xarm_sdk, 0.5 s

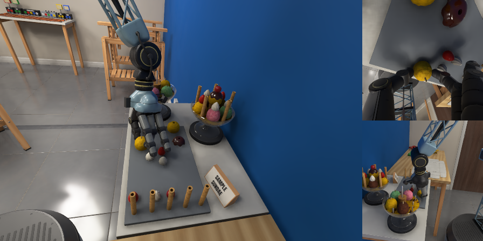R 630 15 45, -14 -29 -95, 25 -93 25, 41, tips 0 -33 175, 30 109 169, 0 31 177, -30 115 165. Camera 508 -415 462, 44 68 -59, 88 -46 12
arm.set_servo_cartesian([629.7, 15.2, 45.2, 165.2, 11.7, 12.0])
arm.set_gripper_position(228)
arm.move_thumb(0.0, -33.0, 175.1)
arm.move_index(30.3, 109.1, 169.5)
arm.move_middle(0.0, 31.1, 177.4)
arm.move_ring(-30.3, 115.3, 164.6)

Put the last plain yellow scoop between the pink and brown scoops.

arm.set_servo_cartesian([629.2, 16.7, 57.1, 165.2, 11.8, 12.0])
arm.set_gripper_position(145)
arm.move_thumb(0.0, -19.7, 171.9)
arm.move_index(30.3, 108.2, 169.1)
arm.move_middle(0.0, 7.4, 170.3)
arm.move_ring(-30.3, 99.8, 174.6)
